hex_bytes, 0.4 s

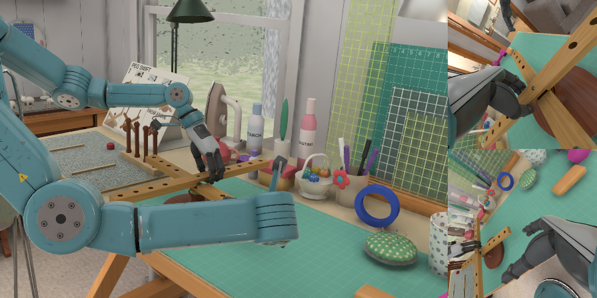R 69 402 790, -50 22 84, 72 64 26, 96, tips 15 -12 123, 21 106 124, 4 106 125. L -17 462 1136, 16 98 12, -64 1 77, 28, tips 15 -24 124, 24 -66 126, 7 -67 125. Base. Camera 573, 2 32 95, 100 -5 0

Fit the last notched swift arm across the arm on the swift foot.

80080080080080080000080080080080080080080080080081280687B800800800DD8800800800800800800800800800800800800
